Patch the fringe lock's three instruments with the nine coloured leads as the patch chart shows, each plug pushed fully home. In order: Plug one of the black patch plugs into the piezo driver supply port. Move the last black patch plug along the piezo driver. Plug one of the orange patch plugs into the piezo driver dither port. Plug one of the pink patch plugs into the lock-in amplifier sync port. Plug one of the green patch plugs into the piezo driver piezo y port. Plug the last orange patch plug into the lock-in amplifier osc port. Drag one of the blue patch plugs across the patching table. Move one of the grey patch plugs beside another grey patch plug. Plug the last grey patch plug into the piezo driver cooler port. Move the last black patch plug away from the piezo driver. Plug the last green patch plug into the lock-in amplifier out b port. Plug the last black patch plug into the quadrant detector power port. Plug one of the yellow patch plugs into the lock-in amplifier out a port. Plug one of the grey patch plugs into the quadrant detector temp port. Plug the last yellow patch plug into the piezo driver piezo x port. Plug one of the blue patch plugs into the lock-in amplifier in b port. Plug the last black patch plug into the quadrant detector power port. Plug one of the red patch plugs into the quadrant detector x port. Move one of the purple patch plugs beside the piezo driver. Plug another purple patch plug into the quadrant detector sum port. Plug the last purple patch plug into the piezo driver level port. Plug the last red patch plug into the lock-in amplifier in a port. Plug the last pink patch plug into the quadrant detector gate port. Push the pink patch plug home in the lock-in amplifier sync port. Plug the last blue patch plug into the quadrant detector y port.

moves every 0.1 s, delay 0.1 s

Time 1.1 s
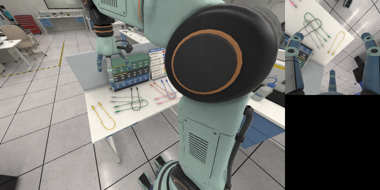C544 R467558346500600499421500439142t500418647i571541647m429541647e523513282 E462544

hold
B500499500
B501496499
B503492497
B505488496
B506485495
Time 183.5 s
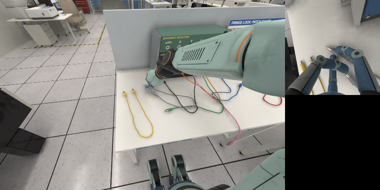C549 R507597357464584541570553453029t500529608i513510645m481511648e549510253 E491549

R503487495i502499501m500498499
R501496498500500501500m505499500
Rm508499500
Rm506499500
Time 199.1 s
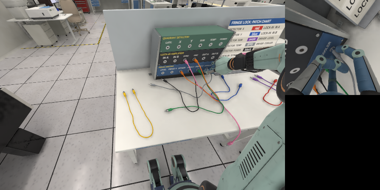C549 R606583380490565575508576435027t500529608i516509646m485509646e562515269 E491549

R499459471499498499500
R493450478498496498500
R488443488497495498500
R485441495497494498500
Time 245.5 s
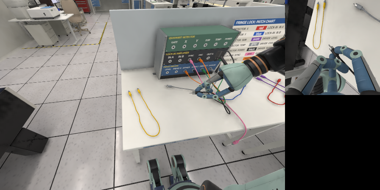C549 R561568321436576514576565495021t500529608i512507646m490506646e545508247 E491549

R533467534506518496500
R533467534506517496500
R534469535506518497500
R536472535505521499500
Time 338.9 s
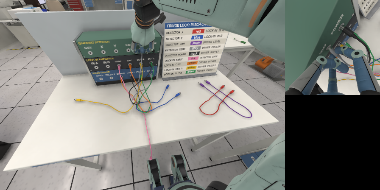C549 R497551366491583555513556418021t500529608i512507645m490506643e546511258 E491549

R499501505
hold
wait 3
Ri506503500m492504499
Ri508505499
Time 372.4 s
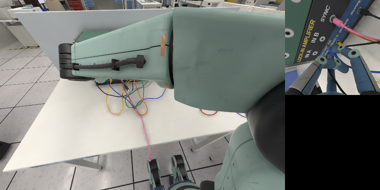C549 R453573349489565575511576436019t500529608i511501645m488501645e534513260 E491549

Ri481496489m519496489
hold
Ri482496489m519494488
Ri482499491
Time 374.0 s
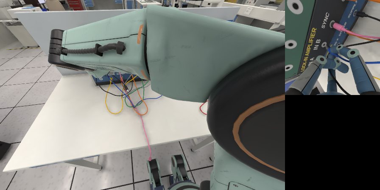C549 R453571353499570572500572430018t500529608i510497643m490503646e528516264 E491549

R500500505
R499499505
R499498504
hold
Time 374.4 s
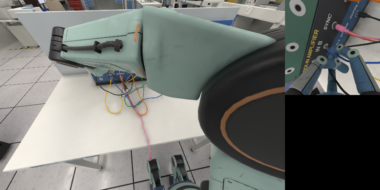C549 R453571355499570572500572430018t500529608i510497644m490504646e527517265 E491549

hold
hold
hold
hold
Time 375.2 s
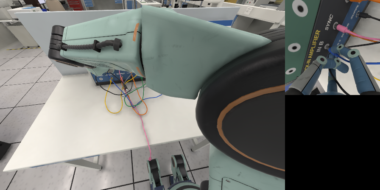C549 R453570356499570572500572430018t500529608i511498644m490505646e527517265 E491549

hold
hold
hold
Ri488502495m513493492
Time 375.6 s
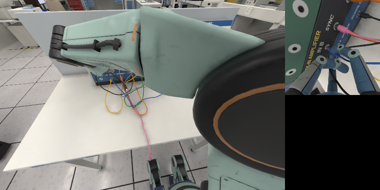C549 R453570356499570572500572430018t500529608i511499644m490505646e527517265 E491549

Ri508504499m492505500
Rm492504499
Ri508504499m492504499
Ri508506500m494502500
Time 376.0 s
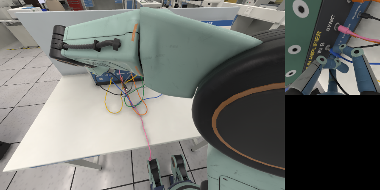C549 R453571357499570572500572430027t500529608i517502643m485509645e527517265 E491549

Ri501505502m499500501
Ri498504503m501499502
Ri495502503
Ri496501502
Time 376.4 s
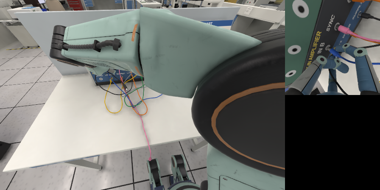C549 R453571357499570572500572430029t500529608i518508645m484510646e527517265 E491549

hold
Rm500499500
hold
hold
R501500497495496499500
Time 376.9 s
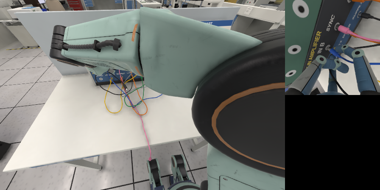C549 R453571357499570572500572430027t500529608i516508646m485509646e527517265 E491549

R502499494489492498500
R503499493487491498500
R502500494488492499500
R501500496492495500500
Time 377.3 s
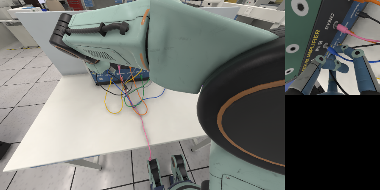C549 R454571354494580560510561421027t500529608i515508646m485509646e528517265 E491549

hold
hold
hold
Ri488494496m512493496
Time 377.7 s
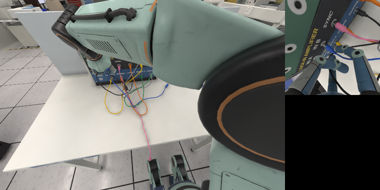C549 R454571353492582556512557419027t500529608i515508646m485509646e529517266 E491549

hold
Ri488494496m512493496
Ri488494495m511494496
Ri487494494m513493494
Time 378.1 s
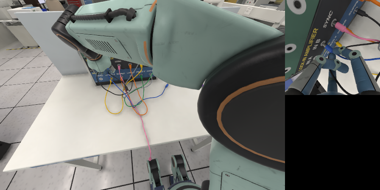C549 R454571353492582556512557419016t500529608i509504645m492504645e529517266 E491549

Ri485495492m514493492
Ri483495490m516493489
Ri482496489m517494489
Ri481497489m518495489
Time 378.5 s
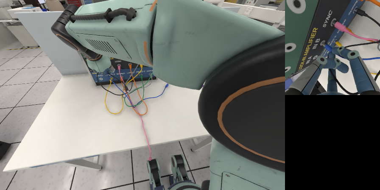C549 R454571353492582556512557418012t500529608i507502645m494502644e529517266 E491549

hold
hold
hold
hold
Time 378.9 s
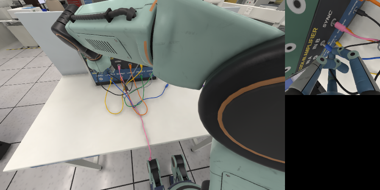C549 R454571353492582556512557418013t500529608i507502645m494502644e529517266 E491549

hold
hold
R499498501
R499497501
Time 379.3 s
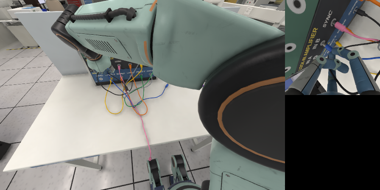C549 R454571353492582556512557418013t500529608i507502645m494502644e529517266 E491549

R499497503
R499499504
hold
R500500503
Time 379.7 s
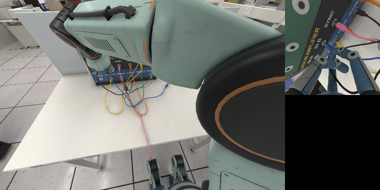C549 R453570353492583556512556418013t500529608i507504645m494503645e528517266 E491549

hold
hold
hold
hold
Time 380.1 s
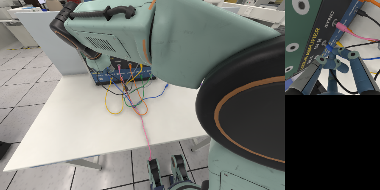C549 R453570353492583556512556418013t500529608i507504645m494504645e528517266 E491549

hold
hold
R499499504
R499498505
R499498507
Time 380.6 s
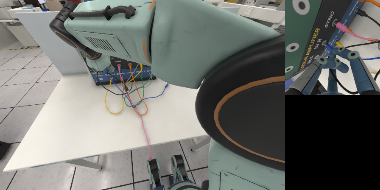C549 R453569353492583556512556418014t500529608i507505645m494505645e528517266 E491549

R499499509
R499500511i492493494m507493494
R499500512i488489491m510488491
R499501511m512484489
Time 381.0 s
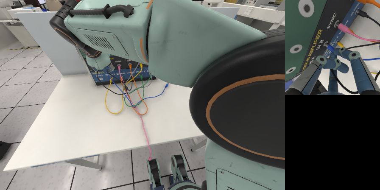C549 R453569355492583555512556418016t500529608i507507646m494507645e527518268 E491549

R499501510501500500500i488489491m511482489
Rm510481488
R499502509m509480488
R500502505
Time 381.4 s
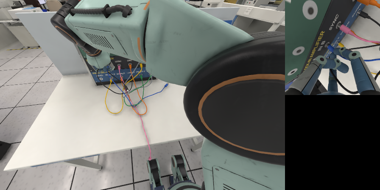C549 R453569356492583555513556418016t500529608i508507646m492504645e526519268 E491549

R500502501
R500501501
hold
hold
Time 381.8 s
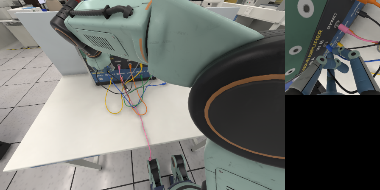C549 R453569355492583555513556418015t500529608i507503644m490498644e527518267 E491549

Ri488493492m516505495
Ri488492492m519504493
Rm520504492
Ri498498497m509506496
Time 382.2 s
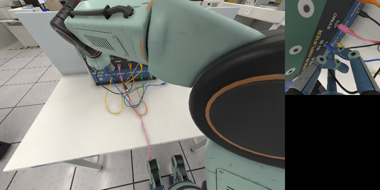C549 R453569355492583555512556418014t500529608i508504645m494503645e527518267 E491549

Ri508504499m495510499
Rm494508499
Ri508504499m491502499
Ri506504500m487499501
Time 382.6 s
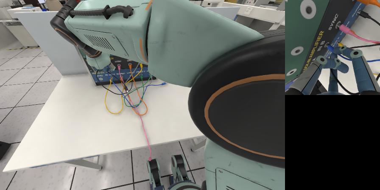C549 R453569355492583556512556418023t500529608i514507644m491510643e527518267 E491549

Ri502502501m492498502
Ri499500502m497499503
Rm501500503
Ri498499502
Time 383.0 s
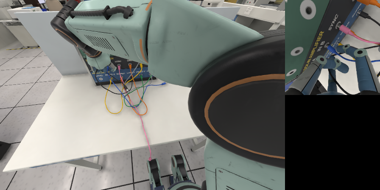C549 R453569355492582556512557418029t500529608i517509645m483509645e527518267 E491549

Ri498500501m502499501
hold
hold
R501493495
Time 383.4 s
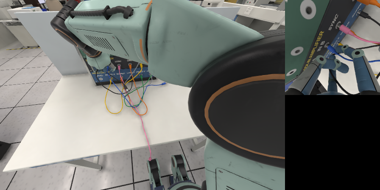C549 R453569355492582556512557418027t500529608i515509647m485509647e527518267 E491549

R501486490501500500500
R500485485504500500500
R498488483506501500500
R497491481508501501500
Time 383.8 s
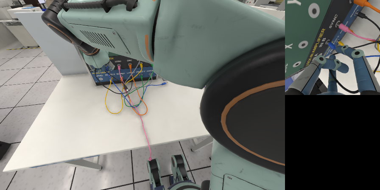C549 R453564351492580559512560421026t500529608i515509647m485508647e530515263 E491549

R496493480509500502500
R497494481509499502500
R497496484507499502500
R498498491504500501500
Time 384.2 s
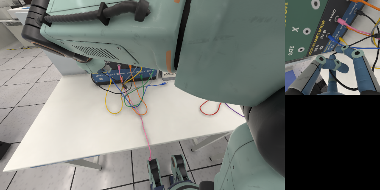C549 R452561343490571569511570429026t500529608i515509647m485509647e536512258 E491549

R499499497
R500500500500500500500
hold
Ri491494499m509495499
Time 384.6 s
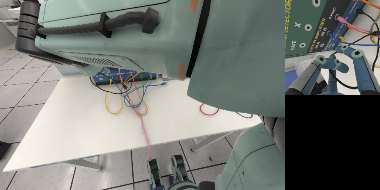C549 R452560341490570571510572431026t500529608i515509647m485509647e536512258 E491549

Ri487492495m514492494
Ri486492494m514492493
Ri490495494
hold
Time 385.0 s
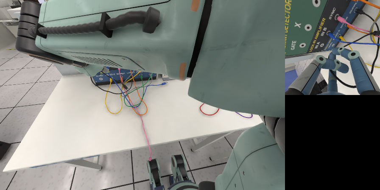C549 R452560341490570571510572431012t500529608i506502644m494502644e536512258 E491549

Ri493498496
hold
hold
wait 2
R491502498500498500500
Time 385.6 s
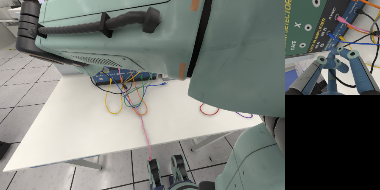C549 R452560341490570571510572431012t500529608i506501643m494501643e536512258 E491549

R482505496499495500500
R476507495499494500500
R474508494499493499500
R473508494498492500500
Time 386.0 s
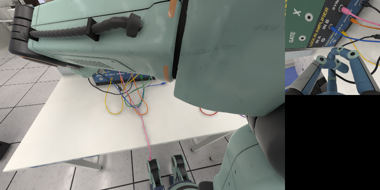C549 R443563339485571569515571431012t500529608i506501643m494501643e531514259 E491549

R473509495498492500500
R472508495499492500500
R472509494499493500500
R473509495498493499500
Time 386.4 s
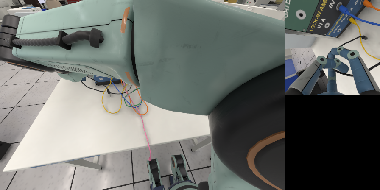C549 R430567336477573565525569432011t500529608i506501643m494501643e524517261 E491549

R473511496498492499500
R473513497497491499500
R475513498497491498500
R475514499497491498500
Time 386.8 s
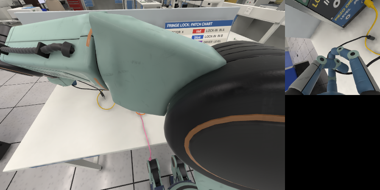C549 R419571335472575559533566432011t500529608i506501643m494501643e516521264 E491549

R475516500496491498500
R475516500496491499500
R475516500496491499500
R477514500497492499500
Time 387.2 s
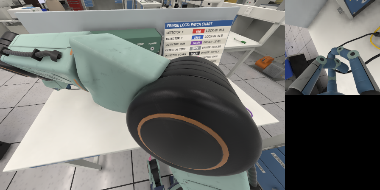C549 R408578335467579551545561434011t500529609i506501643m494501643e507527267 E491549

R481512499498493499500
R489507499499496500500
R495502499
hold
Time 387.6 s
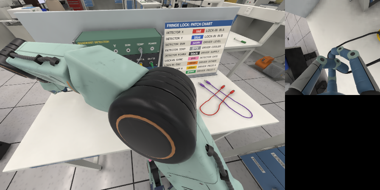C549 R402583335463581545551558437012t500529608i506501643m494501643e504530269 E491549

hold
hold
hold
hold
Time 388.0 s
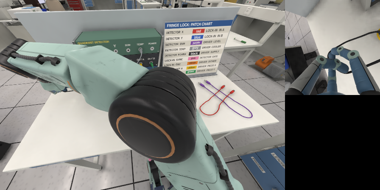C549 R402583335463581545551559437012t500529608i506501643m494501643e504530269 E491549

hold
hold
hold
hold
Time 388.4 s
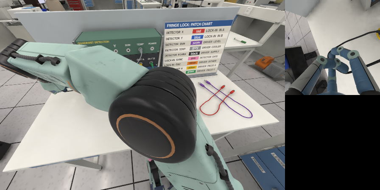C549 R402583335463581545551559437012t500529608i506501643m494501643e504530269 E491549

hold
hold
hold
hold
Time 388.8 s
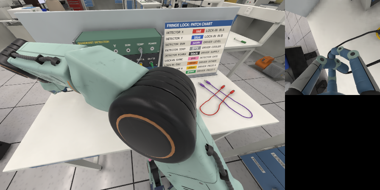C549 R402583335463581545551559437012t500529608i506501643m494501643e504530269 E491549

hold
hold
hold
hold
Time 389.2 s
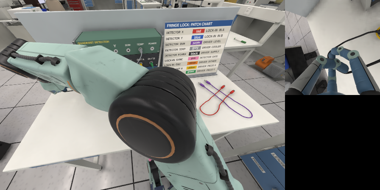C549 R402583335463581545551559437011t500529609i506501643m494501643e504530269 E491549

hold
R506503494499503499500
R514506489499504499500
R519507486498505499500
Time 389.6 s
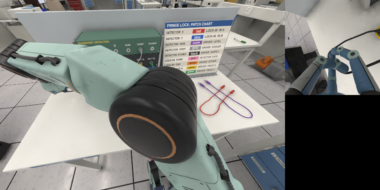C549 R404584333464582545550558436011t500529608i506501643m494501643e507528268 E491549

R520508485498506499500
R519509484498505498500
R517509483497505498500
R516509483496505498500
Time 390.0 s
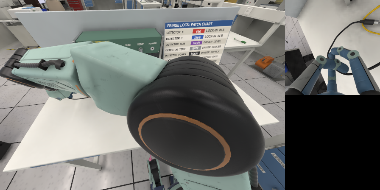C549 R412587327468583546547556431012t500529608i506501643m494501643e513523265 E491549

R516509482497505497500
R516509481497504497500
R514508481497504498500
R513508483497504498500
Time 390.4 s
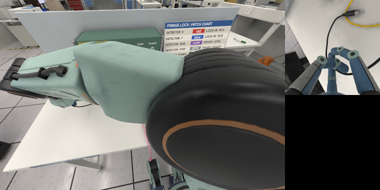C549 R419591319474586544543551426011t500529608i506501643m494501643e517520262 E491549

R512507485497504498500
R507505491
hold
hold
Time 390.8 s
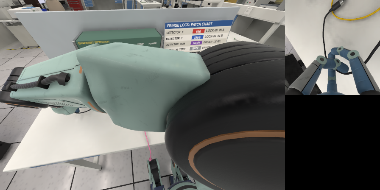C549 R423594313477588542541548422011t500529608i506501643m494501643e518519261 E491549

R500500500
R501500499500499500500
R506501493499496499500
R511503487499492499500
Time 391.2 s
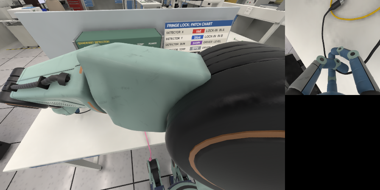C549 R424594313477588542542548423011t500529608i506501643m494501643e520518261 E491549

R515503483498489499500
R517504481498488498500
R518504481498488498500
R517504481498489499500
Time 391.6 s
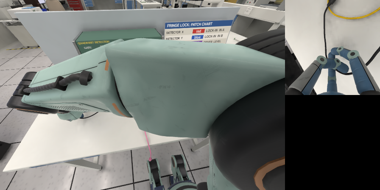C549 R431596305473589536555545430011t500529608i506501643m494501643e529514258 E491549

R517504482499491499500
R519504482499492499500
R520503482498493499500
R520502483498494499500
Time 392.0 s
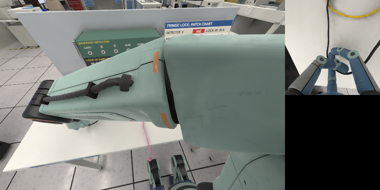C549 R440597296469590530566543438011t500529608i506501643m494501643e538511255 E491549

R520503484499496499500
R520503484499497499500
R519502486499497499500
R516501488499497498500
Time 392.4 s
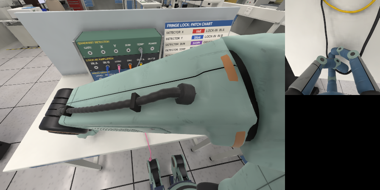C549 R447598290468591527569542441011t500529609i506501643m494501643e547509253 E491549

R509501492
hold
hold
hold
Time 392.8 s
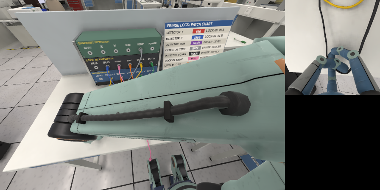C549 R451599287469591526571541443011t500529609i506500643m494501643e549509252 E491549

hold
hold
R501497505499501499500
R502495511497502497500
